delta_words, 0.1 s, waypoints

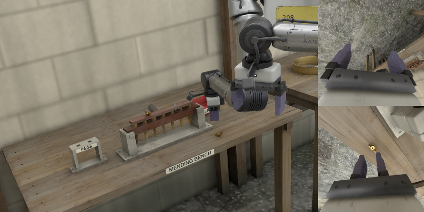R 148 760 1588, 0 100 0, 8 0 100, 27. L 191 410 889, 0 100 0, -83 0 56, 94. Base. Camera 862, -5 39 92, 99 13 0

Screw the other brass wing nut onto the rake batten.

R right 12 down 39 ccw 31 L down 1 B500500500
